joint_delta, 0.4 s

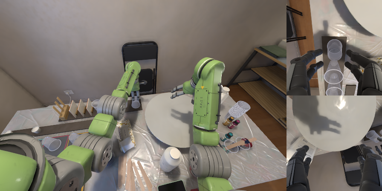R joints -3 -13 93 52 121 147 34, 553 -170 304, 34 2 -94, 0 100 2, 126, tips 18 -74 147, 18 74 147, -18 74 147, -18 -74 147. L joints -4 38 44 13 38 -115 60, 662 153 130, 0 0 -100, -95 -30 0, 60, tips 18 38 146, 18 -38 147, -18 -37 146, -18 37 147. Torso joints 673. Base. Camera 111 11 777, 65 9 -75, 14 -99 0

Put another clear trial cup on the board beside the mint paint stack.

R500501500500500500500500 L502496504502501500498499t500500500i500500500m500499500r500500500 B500500500
